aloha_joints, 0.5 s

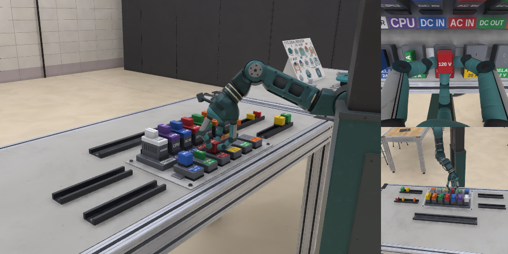R joints -89 6 106 21 -70 138, 63 422 859, 9 18 -98, 61 -79 -9, 21, tips 0 -21 151, 20 11 151, -11 6 148. Torso joints 716. Base. Camera -934 197 1245, 91 28 -31, 30 -95 2
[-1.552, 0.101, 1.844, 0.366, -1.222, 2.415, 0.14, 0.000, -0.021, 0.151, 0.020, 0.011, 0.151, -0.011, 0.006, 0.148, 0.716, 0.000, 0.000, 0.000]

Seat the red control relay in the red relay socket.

[-1.552, 0.103, 1.854, 0.366, -1.239, 2.421, 0.30, 0.000, -0.033, 0.151, 0.028, 0.016, 0.151, -0.025, 0.015, 0.151, 0.716, 0.000, 0.000, 0.000]
